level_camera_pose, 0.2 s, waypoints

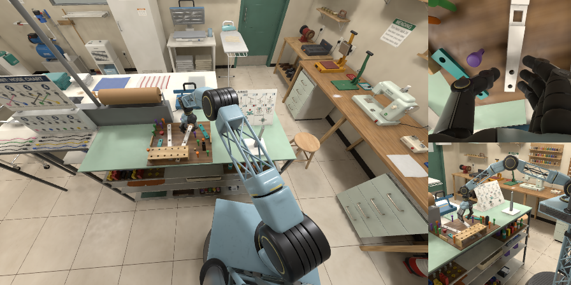R -186 893 778, 0 100 -2, -98 0 20, 40, tips 0 -11 175, 30 53 178, 0 53 178, -30 53 178. Base. Camera 1847, 0 81 59, 100 0 0
R454723445500600498402500520040t500500500i500500500m500500500r500500500 B500500500

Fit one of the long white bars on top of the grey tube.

R451725444500600499402500518040
